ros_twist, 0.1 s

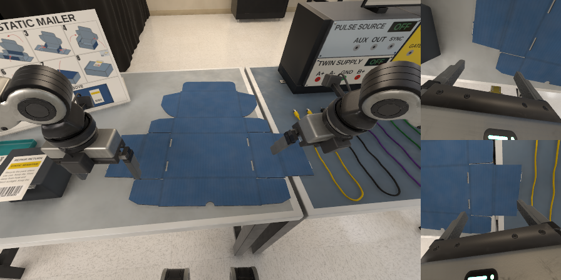R 384 -216 94, 30 16 -94, 23 -97 -9, 110. L 323 218 82, 1 0 -100, -1 -100 0, 110. Base. Head -1 50. Camera 117 -1 434, 65 -1 -76, -2 -100 0

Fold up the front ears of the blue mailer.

right_twist: {linear: {x: -0.124, y: -0.016, z: -0.034}, angular: {x: -0.17, y: 0.63, z: -0.42}}
right_gripper: {position: 0.110}
left_twist: {linear: {x: 0.000, y: 0.000, z: 0.000}, angular: {x: 0.00, y: 0.00, z: 0.00}}
left_gripper: {position: 0.110}
cmd_vel: {linear: {x: 0.000, y: 0.000}, angular: {z: 0.00}}
head: {pan: 0.00, tilt: 0.00}
